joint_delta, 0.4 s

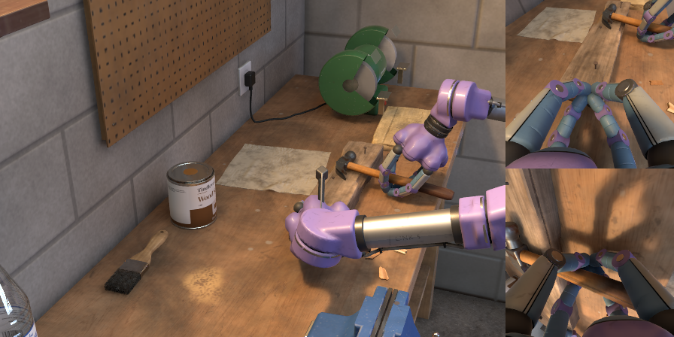R joints -7 40 124 58 -106 -55, 520 -409 23, 45 -14 -88, -26 92 -28, 2, tips 0 -12 177, 10 0 176, 0 10 177, -11 0 176. L joints 65 -16 9 84 -87 61, 714 -192 57, -9 -88 -46, -74 -25 62, 7, tips 0 16 179, 13 3 178, 5 -11 173, -5 2 171. Camera 847 1001 802, 0 -89 -45, -100 1 -2

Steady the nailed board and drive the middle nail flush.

R481505524443536497498t500509495i487500492m500486491r512501493 L490499509494497505500t500496498i498499498m494496504r491497506
